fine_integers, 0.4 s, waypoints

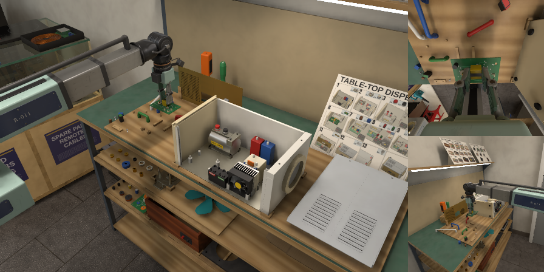R 744 -74 163, 0 0 -100, 0 -100 0, 23. Base. Camera -32 -926 829, 61 52 -60, 63 -77 -2
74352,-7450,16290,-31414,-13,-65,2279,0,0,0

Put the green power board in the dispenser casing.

70988,-19927,27081,-31430,-8,-29,1245,-22,4,0
